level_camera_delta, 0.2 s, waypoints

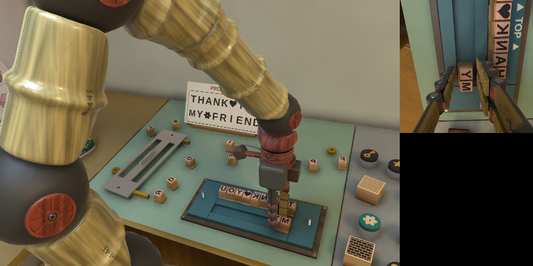R 104 627 537, 0 100 0, 41 1 91, 32. Base. Camera 675, -7 57 82, 99 11 0

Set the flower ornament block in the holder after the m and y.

R506474518500504500500 B500500500
